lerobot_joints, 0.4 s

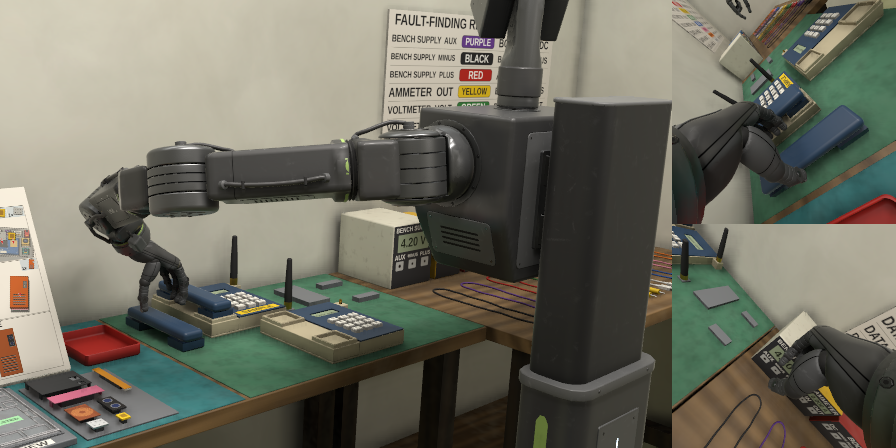R joints 137 84 -142 136 62 -56 50, 426 -281 167, 1 0 -100, 99 17 1, 12, tips 13 22 105, 13 57 106, 6 36 62, -8 34 56, -18 33 50. L joints 82 54 -100 69 131 -67 -89, 538 299 61, 0 -1 -100, 0 100 -1, 60, tips 13 -3 104, 18 -76 106, 3 -76 105, -10 -76 102, -23 -78 91. Torso joints 698. Base. Camera -717 1120 526, 70 -68 -21, -69 -72 5
{"right_j1.pos": 137.1, "right_j2.pos": 84.1, "right_j3.pos": -141.9, "right_j4.pos": 136.0, "right_j5.pos": 61.5, "right_j6.pos": -56.3, "right_j7.pos": 50.1, "right_grip.pos": 14, "right_thumb_x.pos": 12.7, "right_thumb_y.pos": 22.2, "right_thumb_z.pos": 104.6, "right_index_x.pos": 13.0, "right_index_y.pos": 56.5, "right_index_z.pos": 105.7, "right_middle_x.pos": 5.6, "right_middle_y.pos": 36.2, "right_middle_z.pos": 62.5, "right_ring_x.pos": -8.0, "right_ring_y.pos": 34.1, "right_ring_z.pos": 55.8, "right_little_x.pos": -18.2, "right_little_y.pos": 33.1, "right_little_z.pos": 49.9, "left_j1.pos": 82.3, "left_j2.pos": 54.0, "left_j3.pos": -100.5, "left_j4.pos": 68.9, "left_j5.pos": 131.3, "left_j6.pos": -67.1, "left_j7.pos": -88.9, "left_grip.pos": 74, "left_thumb_x.pos": 12.6, "left_thumb_y.pos": -3.2, "left_thumb_z.pos": 104.5, "left_index_x.pos": 17.5, "left_index_y.pos": -75.6, "left_index_z.pos": 105.7, "left_middle_x.pos": 3.3, "left_middle_y.pos": -75.9, "left_middle_z.pos": 105.4, "left_ring_x.pos": -10.4, "left_ring_y.pos": -76.4, "left_ring_z.pos": 102.4, "left_little_x.pos": -22.8, "left_little_y.pos": -77.6, "left_little_z.pos": 90.7, "t1.pos": 698.2, "forward.pos": 0.0, "left.pos": 0.0, "turn_left.pos": 0.0}

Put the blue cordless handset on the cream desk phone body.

{"right_j1.pos": 137.1, "right_j2.pos": 84.0, "right_j3.pos": -141.9, "right_j4.pos": 136.0, "right_j5.pos": 61.6, "right_j6.pos": -56.3, "right_j7.pos": 50.1, "right_grip.pos": 14, "right_thumb_x.pos": 12.8, "right_thumb_y.pos": 22.0, "right_thumb_z.pos": 104.7, "right_index_x.pos": 12.9, "right_index_y.pos": 55.8, "right_index_z.pos": 105.7, "right_middle_x.pos": 5.6, "right_middle_y.pos": 36.3, "right_middle_z.pos": 62.6, "right_ring_x.pos": -8.0, "right_ring_y.pos": 34.2, "right_ring_z.pos": 55.8, "right_little_x.pos": -18.1, "right_little_y.pos": 33.2, "right_little_z.pos": 49.9, "left_j1.pos": 81.8, "left_j2.pos": 53.7, "left_j3.pos": -100.5, "left_j4.pos": 68.6, "left_j5.pos": 130.8, "left_j6.pos": -66.4, "left_j7.pos": -89.0, "left_grip.pos": 75, "left_thumb_x.pos": 12.8, "left_thumb_y.pos": -3.5, "left_thumb_z.pos": 104.4, "left_index_x.pos": 17.5, "left_index_y.pos": -75.7, "left_index_z.pos": 105.7, "left_middle_x.pos": 3.3, "left_middle_y.pos": -75.8, "left_middle_z.pos": 105.4, "left_ring_x.pos": -10.4, "left_ring_y.pos": -75.6, "left_ring_z.pos": 102.4, "left_little_x.pos": -22.7, "left_little_y.pos": -77.7, "left_little_z.pos": 91.2, "t1.pos": 698.2, "forward.pos": 0.1, "left.pos": -0.1, "turn_left.pos": 0.0}
